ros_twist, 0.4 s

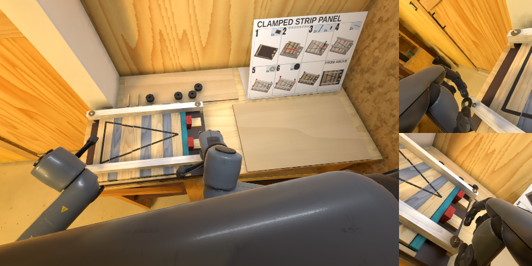R 322 -78 105, 0 1 -100, 99 -13 0, 19, tips 17 22 108, 26 71 109, 6 43 74, -13 40 66. L 356 327 98, 0 0 -100, -56 -83 0, 8, tips 17 -28 108, 25 -61 109, 6 -45 65, -13 -42 58. Base. Head -12 63. Camera 112 -13 679, 44 -9 -89, -21 -98 0

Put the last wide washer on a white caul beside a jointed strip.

right_twist: {linear: {x: 0.000, y: 0.000, z: 0.000}, angular: {x: 0.00, y: 0.00, z: 0.00}}
right_gripper: {position: 0.019}
right_thumb: {thumb_x: 0.000, thumb_y: 0.000, thumb_z: 0.000}
right_index: {index_x: 0.000, index_y: 0.000, index_z: 0.000}
right_middle: {middle_x: 0.000, middle_y: 0.000, middle_z: 0.000}
right_ring: {ring_x: 0.000, ring_y: 0.000, ring_z: 0.000}
left_twist: {linear: {x: 0.007, y: 0.000, z: -0.023}, angular: {x: 0.00, y: 0.00, z: 0.00}}
left_gripper: {position: 0.000}
left_thumb: {thumb_x: 0.000, thumb_y: 0.000, thumb_z: 0.000}
left_index: {index_x: 0.000, index_y: 0.000, index_z: 0.000}
left_middle: {middle_x: 0.000, middle_y: 0.000, middle_z: 0.000}
left_ring: {ring_x: 0.000, ring_y: 0.000, ring_z: 0.000}
cmd_vel: {linear: {x: 0.000, y: 0.000}, angular: {z: 0.000}}
head: {pan: 0.00, tilt: 0.00}
